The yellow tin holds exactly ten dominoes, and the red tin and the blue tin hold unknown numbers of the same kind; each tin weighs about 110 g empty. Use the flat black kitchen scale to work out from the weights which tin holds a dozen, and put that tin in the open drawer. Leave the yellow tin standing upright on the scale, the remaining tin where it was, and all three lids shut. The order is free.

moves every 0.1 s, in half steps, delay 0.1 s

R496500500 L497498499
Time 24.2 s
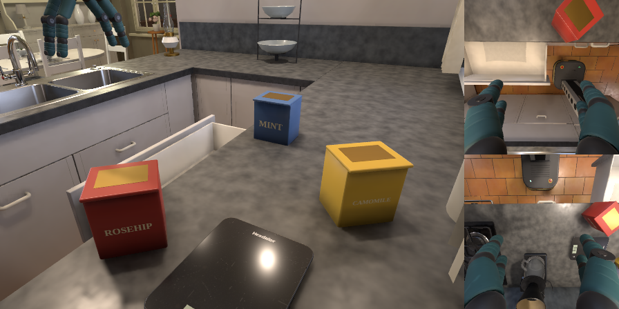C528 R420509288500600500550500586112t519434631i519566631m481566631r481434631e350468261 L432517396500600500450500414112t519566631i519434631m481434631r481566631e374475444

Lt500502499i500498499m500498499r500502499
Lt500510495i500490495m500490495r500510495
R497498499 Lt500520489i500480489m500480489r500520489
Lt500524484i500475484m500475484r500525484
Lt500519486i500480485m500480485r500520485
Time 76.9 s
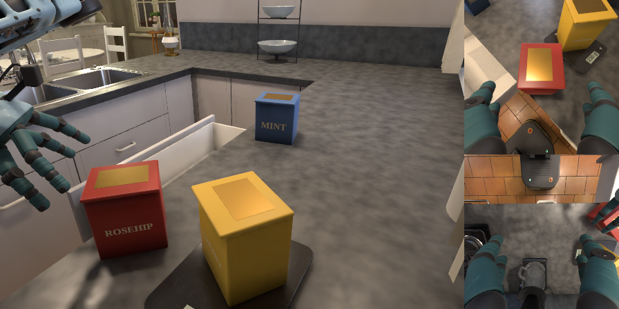C528 R420521288500600500550500586112t519434631i519566631m481566631r481434631e350481261 L437554345559579515525500403112t519575626i519425626m481426626r481574626e420496410

hold
hold
L498500501
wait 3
L507510501e499498498
L519522505
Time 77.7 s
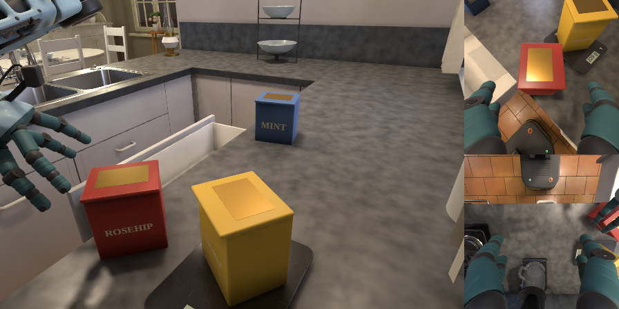C528 R420521288500600500550500586112t519434631i519566631m481566631r481434631e350481261 L438554345559579515525500403112t519575626i519425626m481426626r481574626e420497410

L534542509
L545556513
L548562514
L546560515t500498501i500501500r500499500
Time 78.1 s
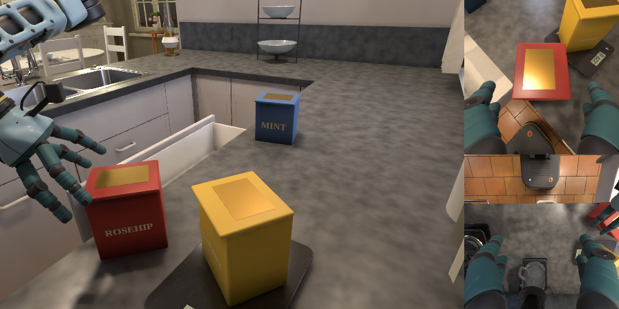C528 R421521288500600500550500586112t519434631i519566631m481566631r481434631e350480260 L445562347559579515525500403112t519575626i519425626m481426626r481574626e421500412

L536548513t500493503i500507503m500506503r500494503
L524534509t500497502i500503502m500503502r500497502
L513518505t500494502i500508503m500508503r500493503
Lt500501499i500499500m500499500r500501500
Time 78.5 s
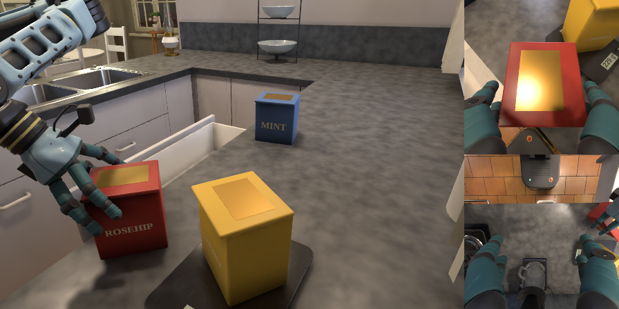C528 R421521288500600500550500586112t519434631i519566631m481566631r481434631e350480260 L450569348559579515525500403112t519570629i519429628m481429628r481571628e422503413

L500502500i500499500m500499500r500501500
Lt500497502i500511502m500502502r500504498
Lt500491503i500510503m500511503r500502499
Lm500512502
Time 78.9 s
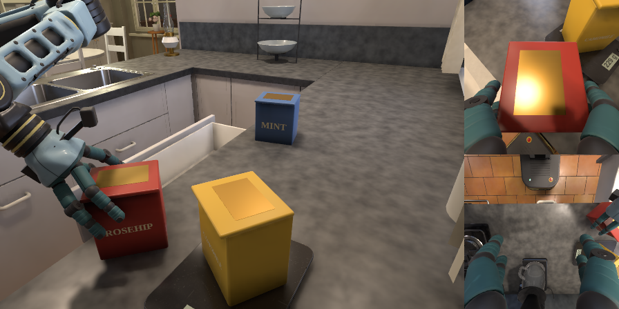C528 R420521288500600500550500586112t519434631i519566631m481566631r481434631e350480261 L450570349559579515525500403112t519567630i519437630m481432630r481573627e422504413

Lt500503499i500514501m500508501
Lt500507498i500513500m500494499
Li500512500
Lt500486504i500504502m500514503r500491504
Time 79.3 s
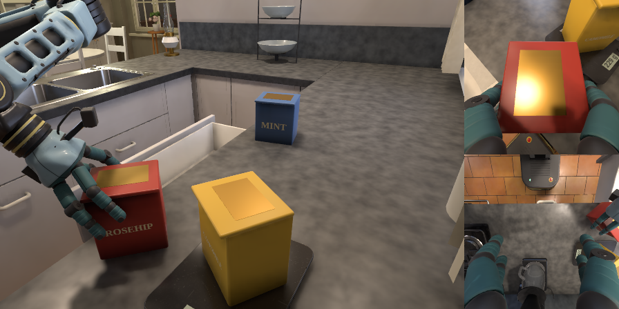C528 R420521288500600500550500586112t519434631i519566631m481566631r481434631e350480261 L450570349559579515525500403107t519570629i519447631m481434630r481573627e422504413

Lt500474506i500513503m500531504r500478507
Lt500469505i500526502m500540502r500468508
Li500532500m500529500
Lt499479503i500534500m500527500r500488502
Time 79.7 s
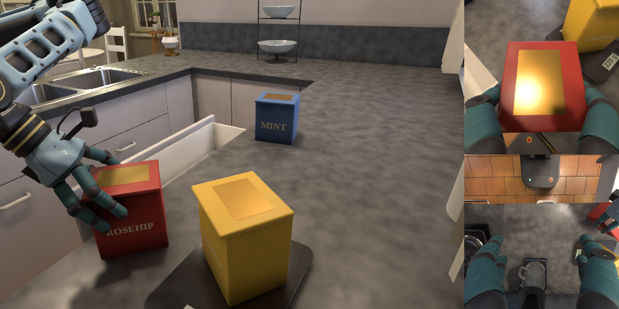C528 R421521288500600500550500586112t519434631i519566631m481566631r481434631e350480260 L450570349559579515525500403095t519558632i519446632m481447633r481550634e422504413

Li500533500m500528500r500498500
Li500531500
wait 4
L497498497
Lt500479503i500532500r500498500
hold
L497498497
hold
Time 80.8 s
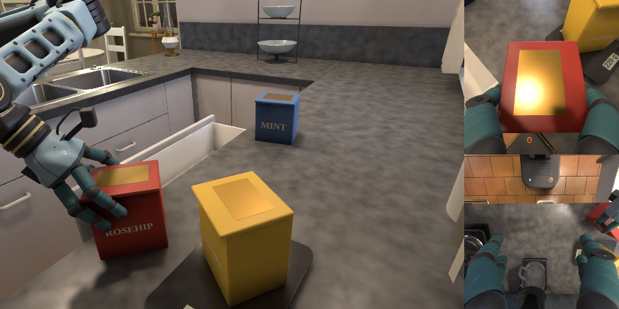C528 R421521288500600500550500586112t519434631i519566631m481566631r481434631e350480260 L450570348560579516525500403095t519558631i519447632m481448632r481551633e422504413

hold
hold
L497478499
L499458503500498500500
L507438517499496498500
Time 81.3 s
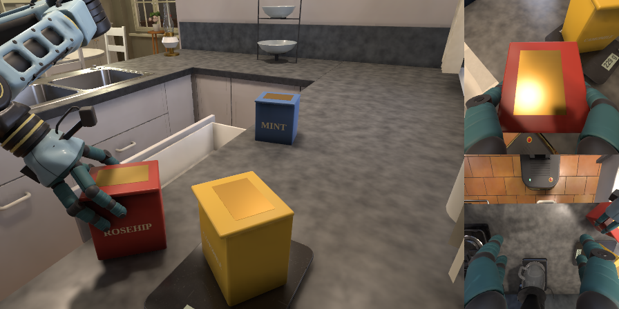C528 R421521288500600500550500586112t519434631i519566631m481566631r481434631e350480260 L450568348559579516525500403094t519559631i519448632m481448632r481552633e422504413

L519434533499492498500
L536446563499486498500
L553468591500478500500t499478504i500532500m500526501r500497501e467522569
L565484620502472499500e460538578
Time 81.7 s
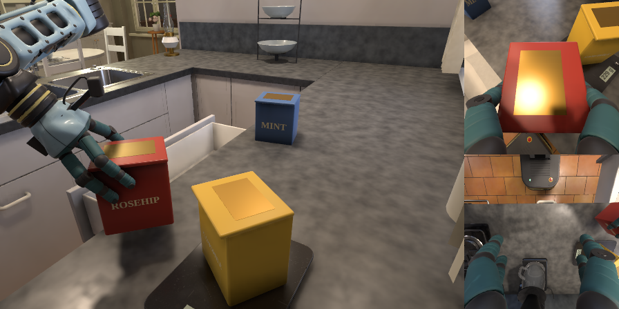C528 R420521288500600500550500586112t519434631i519566631m481566631r481434631e350480260 L454559355559579518530499405094t519559631i519448632m481449632r481552633e419503419

L571494639502466499500e455558583
L566496652502464499500
L559498662502462499500
L548498666501462497500
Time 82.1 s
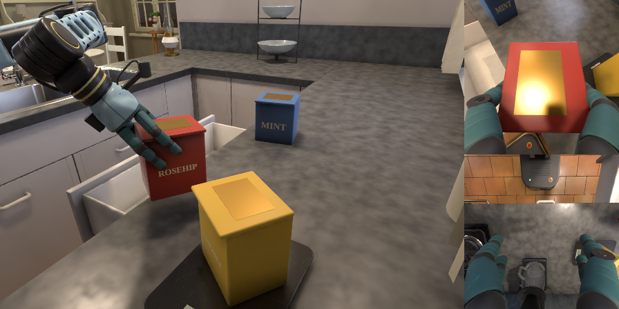C528 R421521288500600500550500586112t519434631i519566631m481566631r481434631e350481261 L467558381553579529549499413095t519559631i519448632m481449633r481552633e409515435

L537498669501460497500
L522498671502460499500t500476504
L510498674504460498500
L495498674504462498500
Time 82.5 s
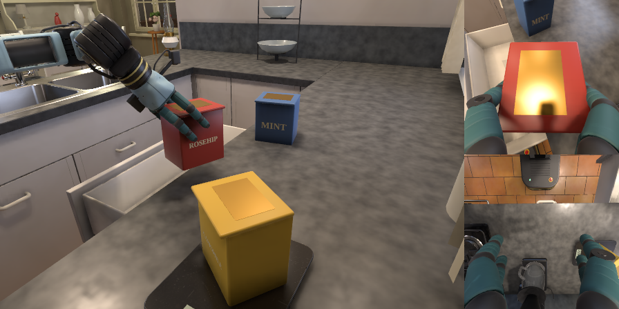C528 R421521288500600500550500586112t519434631i519566631m481566631r481434631e350481260 L472558405547580538564499423094t519559631i519448632m481449633r481552633e401523443

L482498674504462498500
L469500669504464498500
L460508659504466498500
L459532636502470499500
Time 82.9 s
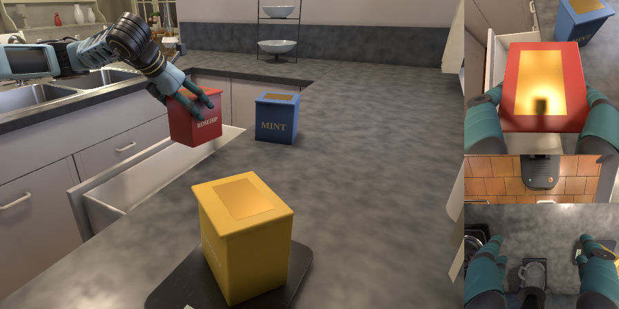C528 R421521288500600500550500586112t519434631i519566631m481566631r481434631e350481260 L468559436537579548580499440094t519559631i519448632m481449633r481552633e385535450

L464560607502476499500
L473602573503482501500
L482634545
L490658522504494498500e483486507
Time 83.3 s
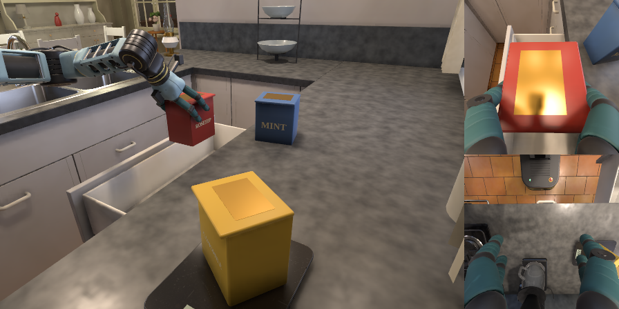C528 R420521288500600500550500586112t519434631i519566631m481566631r481434631e350481260 L464573451531579552586500449094t519559631i519448632m481449633r481552633e377538452

L493666509e509462505
L494664502e537446499
L493652499e555446491
L492624497e562456486
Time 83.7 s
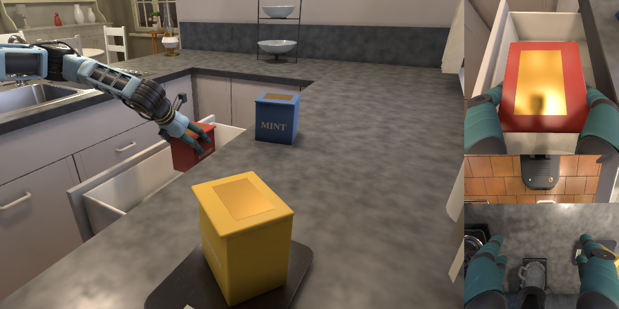C528 R421521288500600500550500586112t519434631i519566631m481566631r481434631e350481260 L464597453531578554587500451094t519559631i519448632m481449633r481552634e378534453

L492592497i500533500m500525501r500496501e554470483
L494556496498502501500
hold
hold
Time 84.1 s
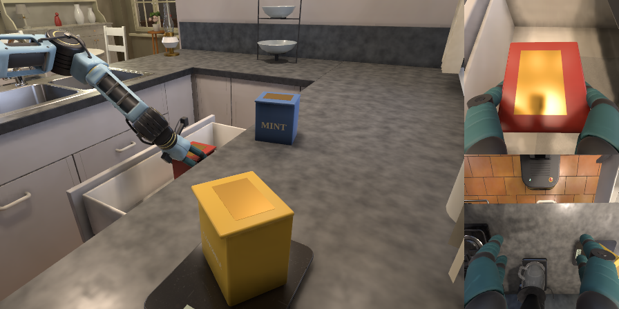C528 R421521288500600500550500586112t519434631i519566631m481566631r481434631e350481260 L463612453531579554587500450095t519559631i519448633m481449633r481552634e386528451

hold
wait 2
L497500499
L498504501
L499508503
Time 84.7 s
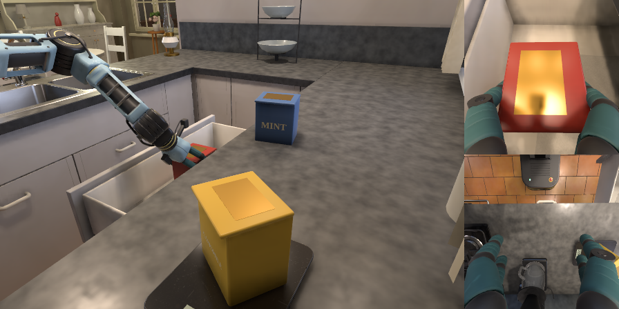C528 R421521288500600500550500586112t519434631i519566631m481566631r481434631e350480260 L463613453531579553587500450095t519559631i519448633m481449633r481552634e387528450

L499510503e515490495
L497510503
L497510503
L498508501
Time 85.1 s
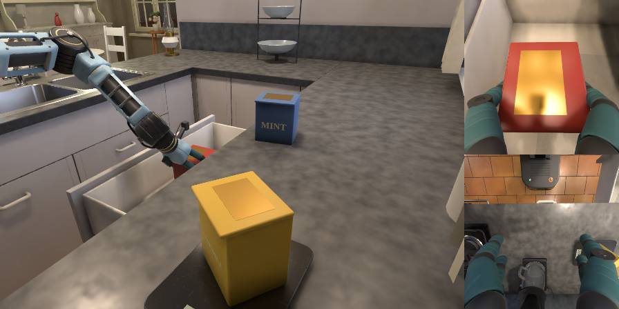C528 R421521288500600500550500586112t519434631i519566631m481566631r481434631e350481260 L463615453531579553587500450095t519559631i519448633m481449633r481552634e389527450

L498508501
L498496501
hold
hold
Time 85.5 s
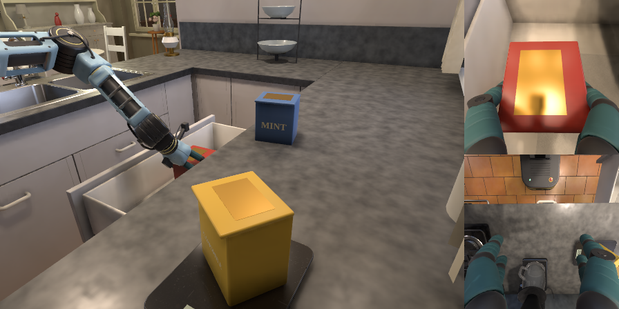C528 R420521288500600500550500586112t519434631i519566631m481566631r481434631e350481261 L463615453531579554587500450095t519559631i519448633m481449633r481552634e390527449

hold
hold
hold
L497498499
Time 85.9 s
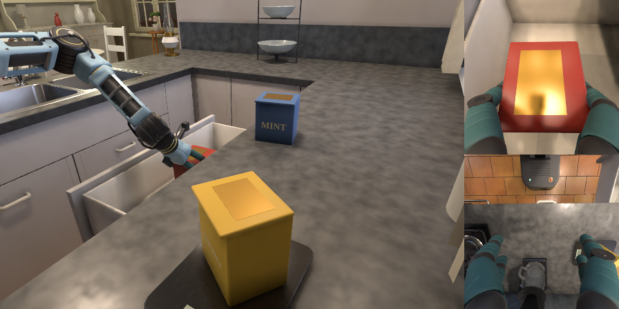C528 R420521288500600500550500586112t519434631i519566631m481566631r481434631e350481260 L463615454531579553587500450095t519559631i519448633m481449633r481552634e390527449

L497502499t500482504i500525501m500519501
Lt500494502i500508501m500506501r500499500
Lt500501500i500499500m500499500r500501500
Lt500503500i500497500m500497500r500504500
Lt500504501i500496501m500496501r500506501
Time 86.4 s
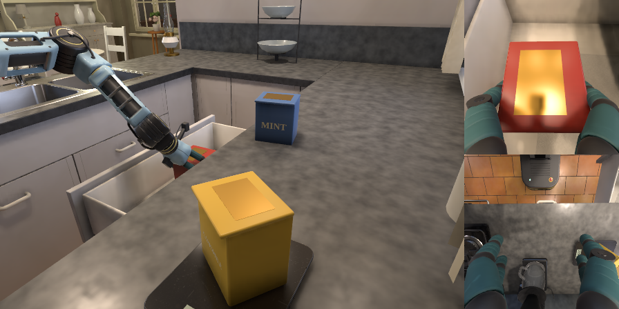C528 R420521288500600500550500586112t519434631i519566631m481566631r481434631e350481260 L463616453531579553587500450100t519562630i519446632m481446632r481553634e390527449

Lt500513496i500482495m500481495r500520493
Lt499512495i500479493m500479493r500523490
Lt499510495m500479491r500523488
Lt500503498i500493497m500492496r500514492
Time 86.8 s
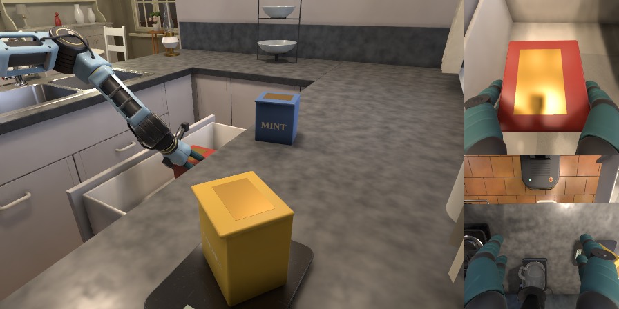C528 R421521288500600500550500586112t519434631i519566631m481566631r481434631e350481260 L463616454531579553587500450112t519575626i519429628m481429628r481572628e390527449

Lt500498501i500500499m500500499r500502499
L497496497499500498500t500499500i500500499m500502500
L492484491t500499500r500495503
L486468482
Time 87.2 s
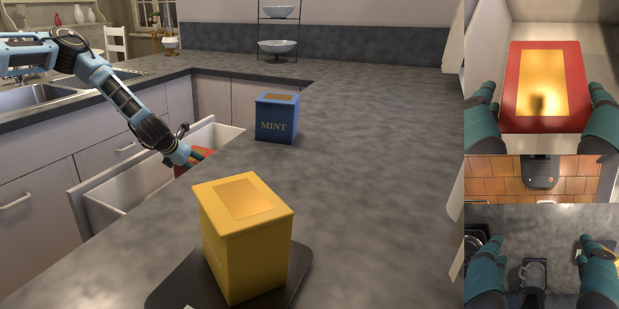C528 R420521288500600500550500586112t519434631i519566631m481566631r481434631e350481260 L463616453531579553587500450112t519575626i519426626m481425626r481579624e390527449

L480442469
L475418463
L479394468
L485378480e451498517
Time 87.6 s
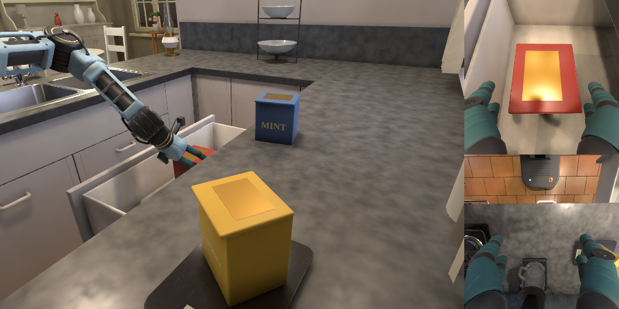C528 R421521288500600500550500586112t519434631i519566631m481566631r481434631e350481260 L461606449532579553586499450112t519575626i519425625m481425625r481576626e383525452

L492372492e455504513
L495374498e466508508
L498394501
L496420500
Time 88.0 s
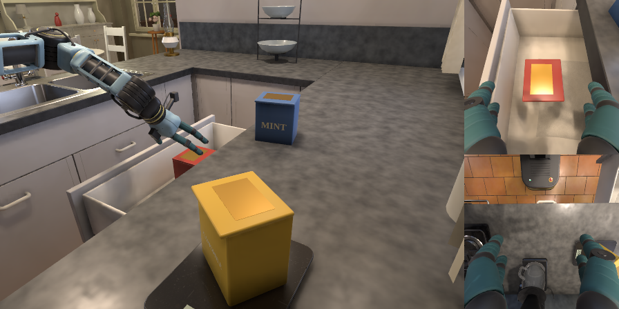C528 R420521288500600500550500586112t519434631i519566631m481566631r481434631e350481260 L459586447532579552586499450112t519575626i519425625m481425625r481576626e376526454

L497452499
hold
hold
L498496501
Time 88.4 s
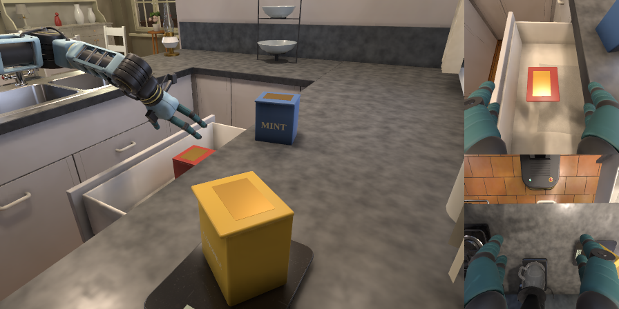C528 R420521288500600500550500586112t519434631i519566631m481566631r481434631e350481260 L459579447531579553586499450112t519575626i519425625m481425625r481576626e375526454

hold
hold
hold
hold
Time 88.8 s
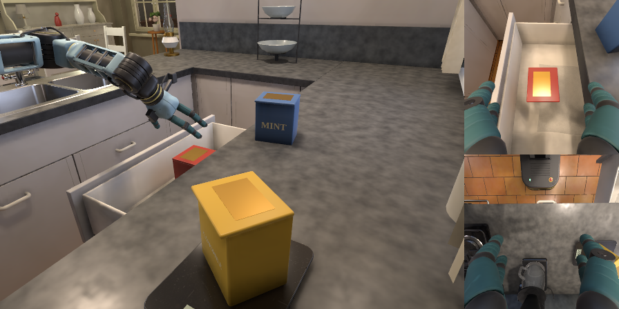C528 R420521288500600500550500586112t519434631i519566631m481566631r481434631e350481260 L459578447531579553587499450112t519575626i519425625m481425625r481576626e375526454

hold
hold
hold
hold
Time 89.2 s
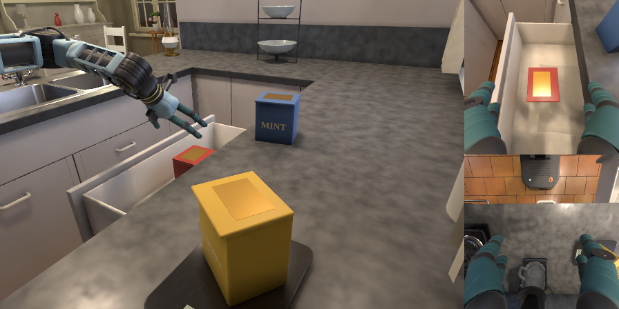C528 R420521288500600500550500586112t519434631i519566631m481566631r481434631e350481260 L459579447531579553587499450112t519575626i519425625m481425625r481576626e375526454

done
